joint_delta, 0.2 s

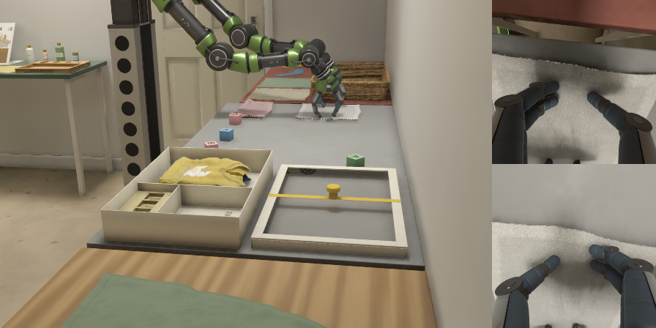R joints -4 34 62 7 -56 168, 736 -167 18, 0 0 -100, -97 -23 0, 40, tips 0 -28 145, 12 29 146, -12 29 146. L joints -20 43 46 -17 -52 -153, 739 5 18, 0 0 -100, 100 2 0, 38, tips 0 27 145, 12 -28 146, -12 -29 146. Torso joints 592. Base. Camera 901 -2370 560, -21 92 -32, 98 21 -3

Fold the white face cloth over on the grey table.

R500498496501506499479t500512497i500489498m500489498 L500500496500503501479t500488497i500510498m500510498 B500500500
